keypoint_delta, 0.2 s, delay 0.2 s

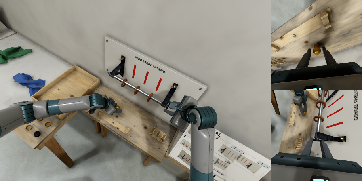R 254 632 396, -12 78 61, 45 -50 74, 33. L 0 918 541, 45 82 36, -62 0 78, 52. Base. Camera 951, 11 79 60, 99 -14 0

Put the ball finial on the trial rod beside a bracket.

R500501501505495506495505491 L500500500516500480482500522 B500500500
